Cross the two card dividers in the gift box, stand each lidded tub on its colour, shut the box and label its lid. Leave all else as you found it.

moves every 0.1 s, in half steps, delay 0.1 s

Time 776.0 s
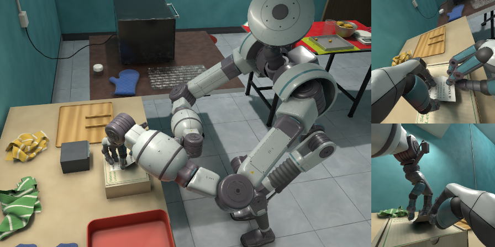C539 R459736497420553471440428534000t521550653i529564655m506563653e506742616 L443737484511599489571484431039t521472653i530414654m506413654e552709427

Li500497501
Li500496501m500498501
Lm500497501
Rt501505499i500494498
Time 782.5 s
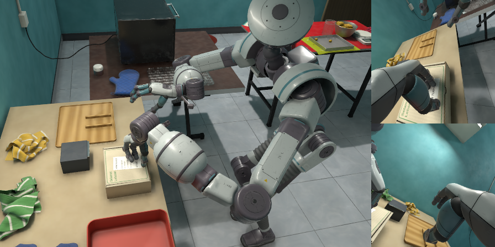C539 R461711549430571493430429493080t521508653i530609655m505608655e506723666 L463738489511599488571484431039t521472653i530413654m506411654e565712419

hold
L501506498i500494502
L499498497i500493502
L500486494
L501472487t500502500i501493500
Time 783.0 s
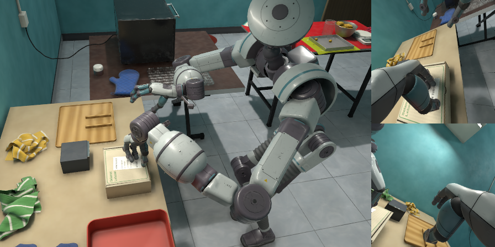C539 R461712549430571493430429493080t521508653i530609655m505608655e507723666 L463737489511599488570484431042t521472653i530410656m506410655e565711418

L508460466t500505500i500496499m500496499
L514458445t500508500i500496498m500493499
L521460424t500511500i500495499m500490499
L524460412t500511500i500492500m500489500
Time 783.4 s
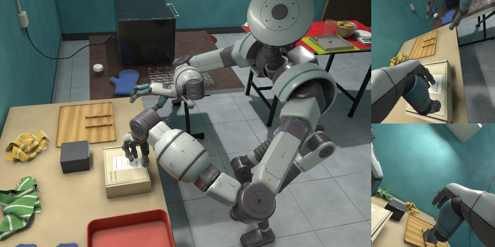C539 R461712549430571493430429493080t521508653i530609655m505608655e507723666 L466729481512599488570483431053t521478653i530403654m506405654e567708416

L524460408t500510500i500492500m500490500
L524460408
L526460409e544468469
L526460409e544464469
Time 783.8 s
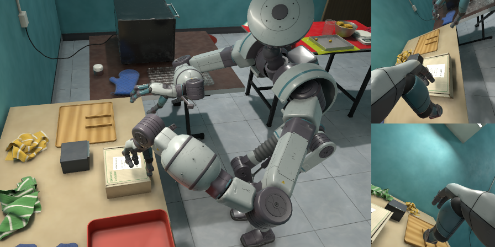C539 R461712549430571493430429493080t521508653i530609655m505608655e507723666 L471721462511599488570483431074t521489653i530395654m506394654e576703409

L525462411
L522464418
L516472437
L511482459
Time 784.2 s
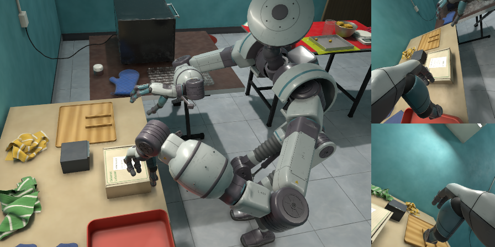C539 R461712549430571493430429493080t521508653i530609655m505608655e506723666 L476713445511599488570484431075t521489653i530395654m506394654e585696403

L504492480
hold
L500502500
hold
